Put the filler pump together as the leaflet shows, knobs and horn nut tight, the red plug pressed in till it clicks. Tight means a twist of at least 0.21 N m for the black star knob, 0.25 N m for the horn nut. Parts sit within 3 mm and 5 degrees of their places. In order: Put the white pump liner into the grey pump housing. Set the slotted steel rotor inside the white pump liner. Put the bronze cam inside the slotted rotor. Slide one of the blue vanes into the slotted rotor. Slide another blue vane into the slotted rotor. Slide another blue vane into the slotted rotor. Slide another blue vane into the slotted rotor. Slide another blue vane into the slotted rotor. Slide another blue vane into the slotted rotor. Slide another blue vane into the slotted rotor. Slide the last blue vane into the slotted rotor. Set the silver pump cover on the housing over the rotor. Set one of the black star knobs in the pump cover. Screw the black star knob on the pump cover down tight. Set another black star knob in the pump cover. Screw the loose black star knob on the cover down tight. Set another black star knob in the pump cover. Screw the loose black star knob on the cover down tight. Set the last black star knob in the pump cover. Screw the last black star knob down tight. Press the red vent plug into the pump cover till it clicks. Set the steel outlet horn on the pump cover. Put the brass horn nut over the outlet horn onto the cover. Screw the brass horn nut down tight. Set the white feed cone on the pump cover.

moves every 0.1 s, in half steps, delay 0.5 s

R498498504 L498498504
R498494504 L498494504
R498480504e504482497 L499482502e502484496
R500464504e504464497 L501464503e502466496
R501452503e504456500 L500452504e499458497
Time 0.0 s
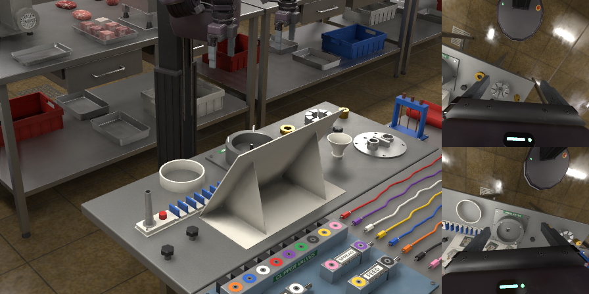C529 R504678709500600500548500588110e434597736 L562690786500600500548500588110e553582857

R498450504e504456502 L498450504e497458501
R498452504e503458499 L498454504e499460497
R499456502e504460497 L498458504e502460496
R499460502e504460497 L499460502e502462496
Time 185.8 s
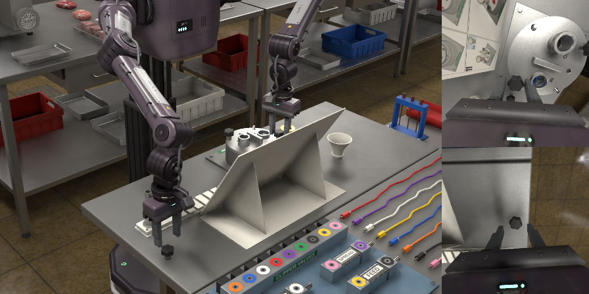C529 R470738556500600500430500429051e437637618 L550728679500600500412500548039e579621736

L500498503500386500500
L500500503500386500500
L500500503500384500500e500522500
Re511504502 L500498503500384500500e498500496
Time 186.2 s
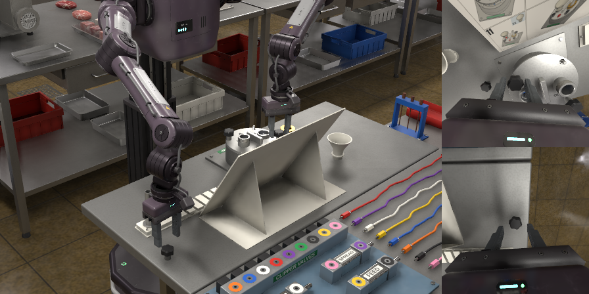C529 R470738556500600500430500429051e437637618 L550728679500600500408500462039e581626739

L500498503500386500500
Re513506503 L497498503500386500500e498496496
L499500504500384500500e498498496
L500498503499386499500e500504500
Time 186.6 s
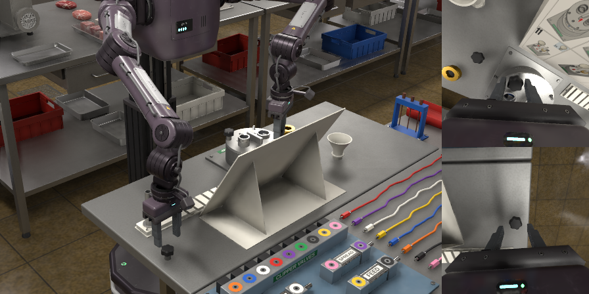C529 R470738556500600500430500429051e437637618 L550728679500600500471500404039e582632740

Re511508502 L502500504500386500500e500498497
L500498503499384501500
L499498501499384501500e500498497
L500500503500394500461e498494490
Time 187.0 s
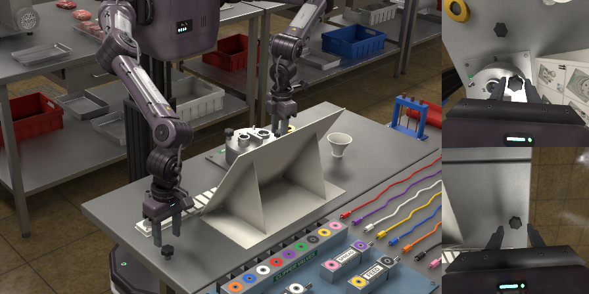C529 R470738556500600500430500429051e437637618 L550727679500600500565500424039e582632740

L500498503500434500500
L499498504500484500500
L500500503500546500500
L500500503500594500500e498482490
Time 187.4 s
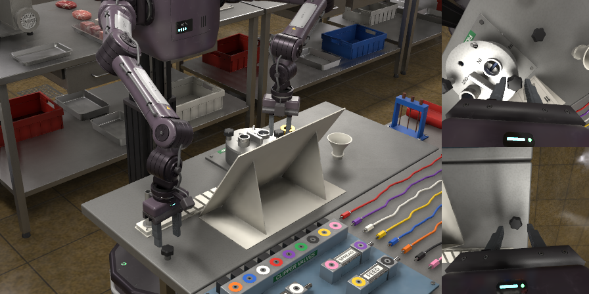C529 R470738556500600500430500429051e437637618 L550727679500600500600500491039e582633740

L500500503500612500500
L500500503500616500500
L500500503500616500500e495476490
L500500503500614500500
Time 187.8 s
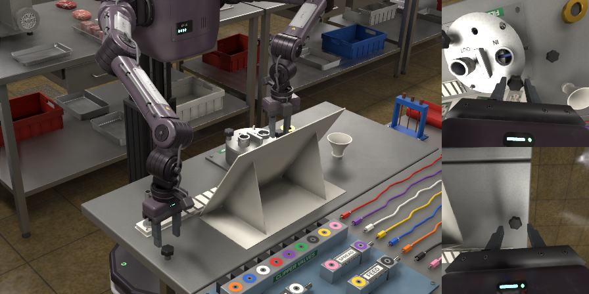C529 R470738556500600500430500429051e437637618 L550728679500600500592500540032e582632740

L500500503500614500500e492472488
L500500503500616500500
L500500503500616500500
L500500503499616499500e489474485
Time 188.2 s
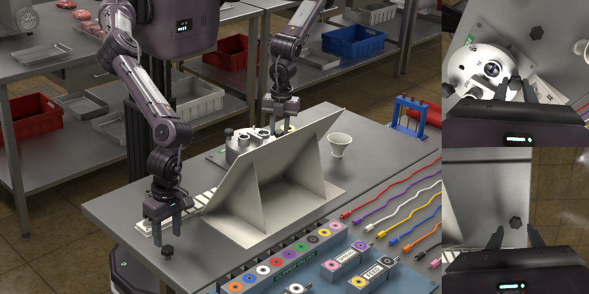C529 R470738556500600500430500429051e438637618 L550728679500600500593500463030e581628739

L500500503499614499500
L500500503501614499500
L500500503500616497500
L500500503499616499500e492488491
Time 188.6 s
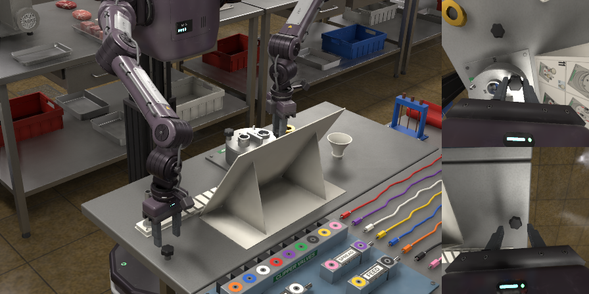C529 R470738556500600500430500429051e437637618 L550728679500600500530500405030e580622737

L500500503500616500500e497498495
L500500503500614500500e497502495
L500500503499614499500e500506497
L500500503499616499500e498502496
